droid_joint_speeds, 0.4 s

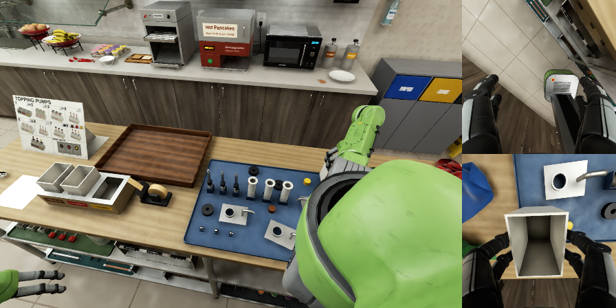R joints 69 46 22 30 138 123 24, 302 -757 156, 0 0 -100, 71 71 0, 74, tips 18 -46 147, 18 44 146, -18 44 146, -18 -46 146. L joints 17 -20 87 46 62 -150 134, 470 316 189, 0 0 -100, 0 -100 0, 126, tips 18 74 147, 18 -74 147, -18 -74 147, -18 74 147. Torso joints 836. Base. Head -35 45. Camera 100 -50 805, 58 -40 -71, -57 -82 0

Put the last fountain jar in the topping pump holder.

[0.00, 0.10, 0.47, -0.21, -0.42, 0.63, -0.42, 0.53, 0.000, -0.003, 0.000, 0.000, 0.003, 0.000, 0.000, 0.003, 0.000, 0.000, 0.000, 0.000, 0.00, 0.00, 0.00, 0.00, 0.00, 0.00, 0.00, 0.00, 0.000, 0.000, 0.000, 0.000, 0.000, 0.000, 0.000, 0.000, 0.000, 0.000, 0.000, 0.000, 0.000, 0.000, 0.000, 0.000, 0.00, 0.00]
